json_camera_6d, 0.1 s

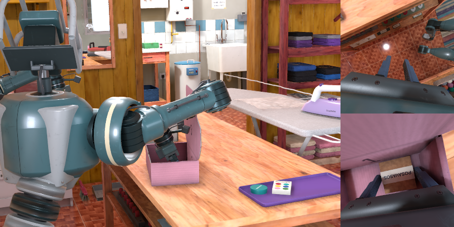R 37 203 1754, 44 87 22, 12 19 -97, 91. L -390 20 1895, 27 96 12, -30 20 -93, 35. Base. Camera 577, -3 -98 -20
{"right": {"position": [0.037, 0.203, 1.754], "rotation": [0.891, -0.454, 0.018, 0.117, 0.191, -0.975], "gripper": 0.091}, "left": {"position": [-0.390, 0.020, 1.895], "rotation": [0.916, -0.213, -0.339, -0.298, 0.204, -0.932], "gripper": 0.035}, "base": [0.000, 0.000, 0.000]}

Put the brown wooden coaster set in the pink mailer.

{"right": {"position": [0.036, 0.199, 1.761], "rotation": [0.892, -0.453, 0.018, 0.117, 0.191, -0.974], "gripper": 0.108}, "left": {"position": [-0.390, 0.020, 1.895], "rotation": [0.916, -0.213, -0.339, -0.298, 0.205, -0.932], "gripper": 0.035}, "base": [0.000, 0.000, 0.000]}
